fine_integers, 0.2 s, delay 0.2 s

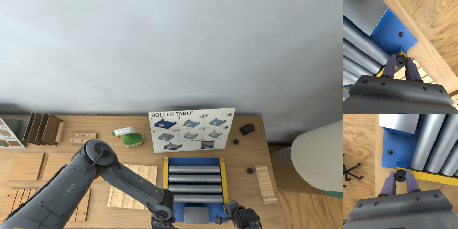R 82 -275 86, 1 0 -100, 93 37 0, 29. L 82 35 88, 0 0 -100, -55 83 0, 29. Base. Head 0 69. Camera 216 0 1010, 36 0 -93, 0 -100 0
8151,-27504,8637,17615,25952,27,2892,8237,3533,8769,-9047,30044,-55,2889,0,0,0,10,11983

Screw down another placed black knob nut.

8165,-27491,8645,22749,21585,10,3992,8238,3539,8765,-2377,31292,-71,3990,-2,-2,0,7,11982
